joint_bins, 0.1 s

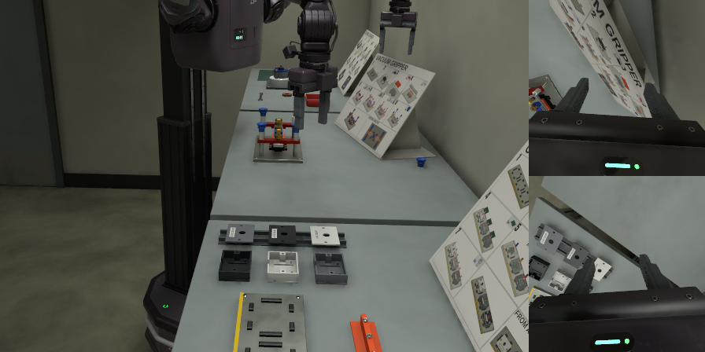R joints 128 45 -135 86 -75 26 -37, 534 -344 1075, 0 0 -100, 32 95 0, 64. L joints 144 47 -141 93 -81 33 42, 497 348 1156, 1 -1 -100, 99 16 1, 80. Torso joints 785. Base. Camera 1042 -1409 1390, -47 80 -36, 86 51 2

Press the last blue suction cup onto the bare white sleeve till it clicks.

128 128 128 129 128 128 128 149 128 128 128 128 128 128 128 185 128 127 127 131
